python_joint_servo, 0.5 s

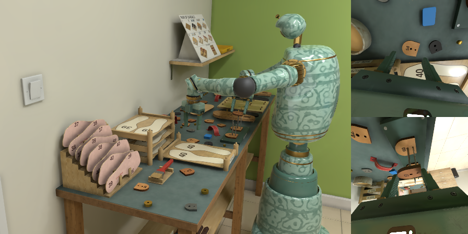R joints 65 8 -77 118 80 -87 -144, 317 143 116, 5 62 -79, -100 2 -4, 58. L joints 88 63 -89 94 116 -100 -47, 491 387 85, 0 0 -100, -95 31 0, 67. Torso joints 334. Base. Camera -39 1960 645, 35 -89 -30, -93 -37 2
right.servo_j([1.127, 0.147, -1.338, 2.053, 1.392, -1.526, -2.509])
right.gripper.move(0.058)
left.servo_j([1.542, 1.105, -1.556, 1.633, 2.030, -1.745, -0.815])
left.gripper.move(0.067)
torso.move(0.334)
base.move(0.000, 0.000, 0.000)

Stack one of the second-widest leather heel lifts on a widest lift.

right.servo_j([1.109, 0.150, -1.348, 2.045, 1.368, -1.512, -2.525])
right.gripper.move(0.048)
left.servo_j([1.537, 1.105, -1.556, 1.632, 2.025, -1.739, -0.818])
